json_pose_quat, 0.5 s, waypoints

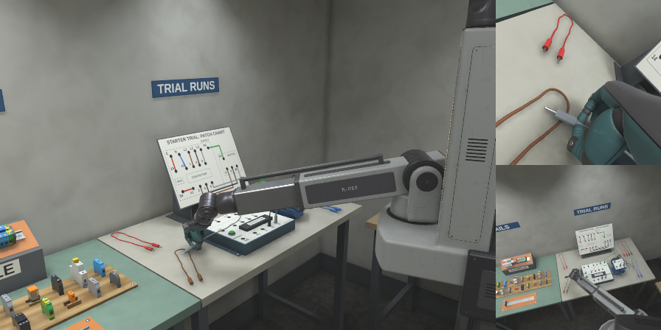R 769 111 3, -4 -6 -100, 89 -46 -1, 0, tips 18 39 103, 19 54 103, 6 35 83, -9 31 75, -17 31 67. Base. Camera 34 1213 667, 41 -88 -26, -91 -42 -1
{"arm": {"position": [0.769, 0.111, 0.003], "rotation": [0.014, 0.855, 0.518, -0.030], "gripper": 0.000, "thumb": [0.018, 0.039, 0.103], "index": [0.019, 0.054, 0.103], "middle": [0.006, 0.035, 0.083], "ring": [-0.009, 0.031, 0.075], "little": [-0.017, 0.031, 0.067]}, "base": [0.000, 0.000, 0.000]}

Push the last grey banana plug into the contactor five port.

{"arm": {"position": [0.769, 0.111, 0.030], "thumb": [0.018, 0.042, 0.103], "index": [0.021, 0.051, 0.102], "middle": [0.007, 0.033, 0.077], "ring": [-0.009, 0.029, 0.069], "little": [-0.016, 0.031, 0.062]}}
